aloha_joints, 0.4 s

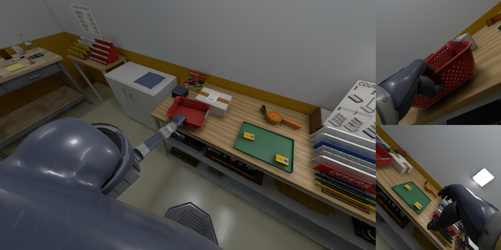R joints -68 -56 115 117 -86 71 154, 382 -382 398, 35 13 -93, 87 31 38, 84, tips 15 -3 125, 21 96 125, 4 96 125, -13 96 121, -27 96 107. L joints 78 30 -89 61 -3 7 34, 584 355 73, 57 0 -82, -82 0 -57, 0, tips 15 -36 124, 20 -50 125, 5 -50 123, -12 -48 121, -28 -88 109. Torso joints 776. Base. Head 31 52. Camera 97 38 780, 53 32 -79, 51 -86 0
[1.370, 0.516, -1.549, 1.073, -0.049, 0.129, 0.594, 0.00, 0.015, -0.036, 0.124, 0.020, -0.050, 0.125, 0.005, -0.050, 0.123, -0.012, -0.048, 0.121, -0.028, -0.088, 0.109, -1.180, -0.984, 2.006, 2.037, -1.509, 1.244, 2.679, 0.87, 0.015, -0.003, 0.125, 0.021, 0.096, 0.125, 0.004, 0.096, 0.125, -0.013, 0.096, 0.121, -0.027, 0.096, 0.107, 0.776, 0.000, 0.000, 0.000, 0.538, 0.903]

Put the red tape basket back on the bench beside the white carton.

[1.341, 0.491, -1.504, 1.031, -0.056, 0.159, 0.570, 0.00, 0.014, -0.051, 0.118, 0.020, -0.042, 0.121, 0.005, -0.047, 0.122, -0.012, -0.046, 0.120, -0.028, -0.090, 0.109, -1.179, -0.983, 2.006, 2.036, -1.508, 1.244, 2.678, 0.87, 0.015, -0.003, 0.125, 0.021, 0.095, 0.125, 0.004, 0.096, 0.125, -0.013, 0.096, 0.121, -0.028, 0.097, 0.106, 0.776, 0.000, 0.000, 0.000, 0.537, 0.904]
